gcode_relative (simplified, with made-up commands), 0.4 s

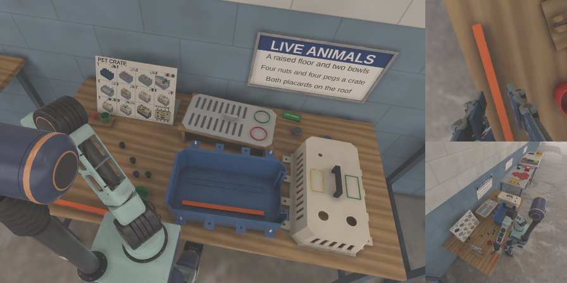R 177 439 126, 1 0 -100, 100 -4 1, 36. Base. Camera -221 -220 1192, 58 6 -81, 17 -98 5

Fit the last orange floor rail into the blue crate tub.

G91 G1 X-5.7 Y16.0 Z-48.2 A0.5 B0.0 C0.0 S36.0
